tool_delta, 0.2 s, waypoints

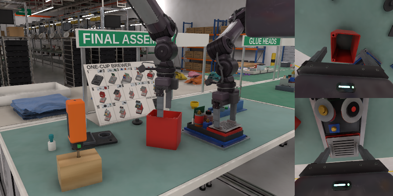R 302 298 882, 5 100 -1, 79 -3 62, 93. L 64 239 839, 0 100 0, 31 0 95, 110. Base. Camera 374, 0 23 97, 100 -1 0

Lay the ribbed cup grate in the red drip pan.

R501500506500499500492 L501501519500499500500 B500500500
